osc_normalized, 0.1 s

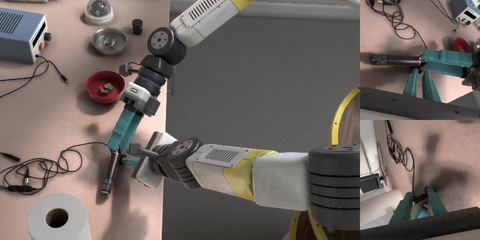R 752 223 32, 15 82 -55, -10 -54 -84, 36. L 709 241 30, 65 -34 -68, -11 -93 35, 13. Camera 404 887 996, 19 -62 -76, -94 -34 5

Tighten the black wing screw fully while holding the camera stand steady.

[0.000, 0.000, 0.000, 0.000, 0.000, 0.000, 0.36, 0.000, 0.000, 0.000, 0.000, 0.000, 0.000, 0.77]
